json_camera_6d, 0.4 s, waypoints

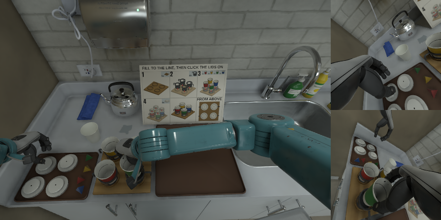R -116 174 547, 0 68 73, -79 -45 42, 64, tips 15 7 124, 24 85 125, 6 86 125. L -420 153 559, 0 68 73, 21 71 -67, 32, tips 15 -23 124, 23 -70 125, 6 -70 125. Base. Head -12 47. Camera 676, 0 -68 -73
{"right": {"position": [-0.116, 0.174, 0.547], "rotation": [-0.615, 0.578, -0.537, -0.789, -0.447, 0.422], "gripper": 0.064, "thumb": [0.015, 0.007, 0.124], "index": [0.024, 0.085, 0.125], "middle": [0.006, 0.086, 0.125]}, "left": {"position": [-0.420, 0.153, 0.559], "rotation": [0.978, -0.151, 0.141, 0.207, 0.715, -0.668], "gripper": 0.032, "thumb": [0.015, -0.023, 0.124], "index": [0.023, -0.070, 0.125], "middle": [0.006, -0.070, 0.125]}, "base": [0.000, 0.000, 0.000], "head": [-0.210, 0.820]}

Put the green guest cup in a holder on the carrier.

{"right": {"position": [-0.117, 0.177, 0.552], "rotation": [-0.615, 0.577, -0.538, -0.789, -0.450, 0.419], "gripper": 0.062, "thumb": [0.015, 0.008, 0.124], "index": [0.024, 0.083, 0.125], "middle": [0.007, 0.085, 0.125]}, "left": {"position": [-0.420, 0.153, 0.559], "rotation": [0.978, -0.151, 0.141, 0.206, 0.715, -0.668], "gripper": 0.032, "thumb": [0.015, -0.023, 0.124], "index": [0.023, -0.071, 0.125], "middle": [0.006, -0.070, 0.125]}, "base": [0.000, 0.000, 0.000], "head": [-0.209, 0.819]}
